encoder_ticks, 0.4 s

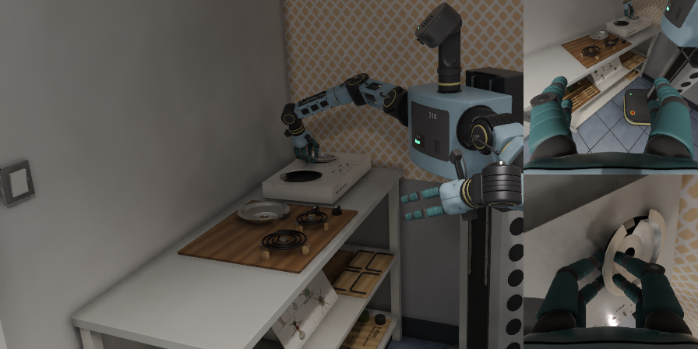R joints 32 96 -59 60 87 -83 123, 205 -747 90, -39 -17 -91, -83 -37 42, 4, tips 19 -11 130, 19 10 131, -19 10 131, -19 -10 131. L joints 0 68 31 82 -46 115 -165, 360 420 304, 5 -90 -43, -100 -5 -2, 112, tips 19 66 131, 19 -66 131, -19 -66 131, -19 66 131. Torso joints 684. Base. Camera 1022 1484 775, -25 -92 -30, -95 29 -9
2410,3146,1378,2732,3040,1104,3453,4,19,-11,130,19,10,131,-19,10,131,-19,-10,131,2044,2823,2403,2977,1521,3361,175,112,19,66,131,19,-66,131,-19,-66,131,-19,66,131,684,0,0,2048

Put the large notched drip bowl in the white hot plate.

2413,3152,1383,2736,3039,1095,3451,38,19,-27,131,19,27,131,-19,28,131,-19,-28,131,2044,2823,2403,2978,1521,3361,175,112,19,66,131,19,-66,131,-19,-66,131,-19,66,131,684,0,0,2048
